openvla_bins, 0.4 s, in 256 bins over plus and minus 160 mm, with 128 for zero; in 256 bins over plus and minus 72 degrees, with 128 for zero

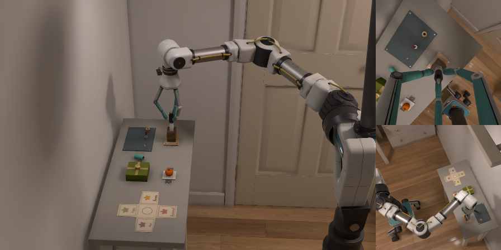R -68 -36 2179, 0 83 56, 99 -6 9, 26, tips 0 -20 200, 17 10 200, -17 10 200. Base. Camera 1301, 0 -83 -56

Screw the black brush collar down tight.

128 128 128 128 130 129 28 128 132 128 124 126 128 132 126 128 128 128 128
